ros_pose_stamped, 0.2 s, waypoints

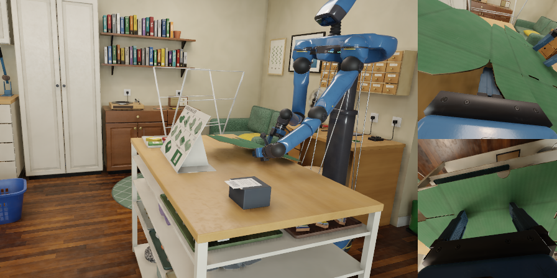R 379 -46 839, 37 0 -93, 0 100 0, 94. L 599 120 854, 0 -94 -34, -100 0 0, 0. Base. Camera 1486 1577 1309, -38 -90 -22, -93 38 5
right_pose: {position: {x: 0.3792, y: -0.0462, z: 0.8390}, orientation: {x: -0.001, y: 0.982, z: 0.000, w: 0.191}}
right_gripper: {position: 0.0940}
left_pose: {position: {x: 0.5988, y: 0.1203, z: 0.8544}, orientation: {x: 0.580, y: -0.578, z: 0.406, w: 0.405}}
left_gripper: {position: 0.0000}
base: {forward: 0.0000, left: 0.0000, turn_left: 0.000}

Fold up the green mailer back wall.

right_pose: {position: {x: 0.4245, y: 0.0044, z: 0.8760}, orientation: {x: -0.001, y: 0.956, z: 0.001, w: 0.294}}
left_pose: {position: {x: 0.5993, y: 0.1200, z: 0.8543}, orientation: {x: 0.580, y: -0.579, z: 0.406, w: 0.405}}
left_gripper: {position: 0.0003}
base: {forward: 0.0001, left: -0.0001, turn_left: -0.001}
